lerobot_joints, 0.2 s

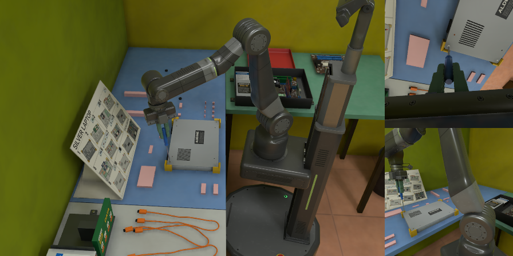R joints -37 28 76 7 81 -88, 462 257 175, -14 5 -99, -82 -56 9, 13. Torso joints 373. Base. Camera 95 1314 1151, 18 -74 -65, -97 -24 0
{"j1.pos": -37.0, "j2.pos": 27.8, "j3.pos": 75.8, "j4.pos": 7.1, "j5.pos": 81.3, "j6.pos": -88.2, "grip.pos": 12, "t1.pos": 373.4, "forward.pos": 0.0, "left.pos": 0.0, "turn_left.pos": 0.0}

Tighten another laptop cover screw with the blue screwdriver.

{"j1.pos": -37.2, "j2.pos": 27.3, "j3.pos": 76.4, "j4.pos": 6.7, "j5.pos": 80.8, "j6.pos": -114.3, "grip.pos": 4, "t1.pos": 373.4, "forward.pos": -0.2, "left.pos": 0.1, "turn_left.pos": 0.0}
